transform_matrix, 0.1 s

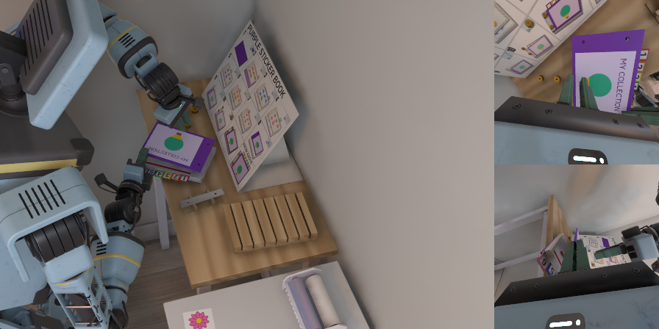R 402 95 883, 67 74 3, 5 -8 100, 3. L 532 96 929, 33 6 -94, -86 -38 -33, 13. Base. Camera -68 -1040 2154, 40 55 -73, 83 -55 4
right matrix: -0.738 0.052 0.673 0.402 0.668 -0.085 0.739 0.095 0.095 0.995 0.028 0.883; gripper: 0.003
left matrix: 0.377 -0.865 0.332 0.532 -0.923 -0.380 0.059 0.096 0.075 -0.329 -0.942 0.929; gripper: 0.013
base: 0.000 0.000 0.000

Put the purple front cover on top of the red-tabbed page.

right matrix: -0.738 0.050 0.673 0.404 0.669 -0.084 0.739 0.093 0.093 0.995 0.029 0.878; gripper: 0.000
left matrix: 0.378 -0.865 0.332 0.532 -0.923 -0.380 0.059 0.096 0.075 -0.329 -0.941 0.929
